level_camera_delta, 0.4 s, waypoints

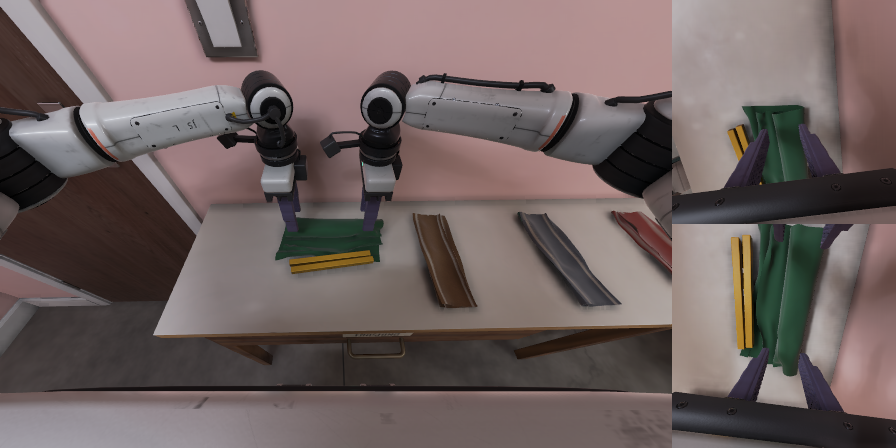R 73 403 337, 0 100 0, -1 0 100, 48. L -99 402 335, 0 100 0, -1 0 100, 48. Base. Head 0 52. Camera 1272, 0 79 61, 100 0 0

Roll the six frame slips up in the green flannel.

R501485473500500500500 L500486473500500500500 B500500500
